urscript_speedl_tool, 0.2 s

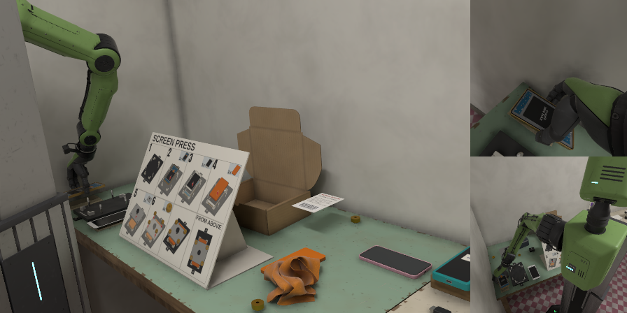R -567 473 1544, 2 100 -4, -69 4 73, 64, tips 15 7 124, 24 85 125, 6 85 125, -10 42 56. Base. Camera 528, -3 26 97, 99 10 0

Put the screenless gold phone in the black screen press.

speedl(in_tool([0.001, 0.000, -0.013, 0.00, 0.00, 0.00]), a=5)
rq_move(126)
set_thumb([0.000, 0.000, 0.000])
set_index([0.000, 0.000, 0.000])
set_middle([0.000, 0.000, 0.000])
set_ring([0.000, 0.000, 0.000])
set_base([0.000, 0.000, 0.00])
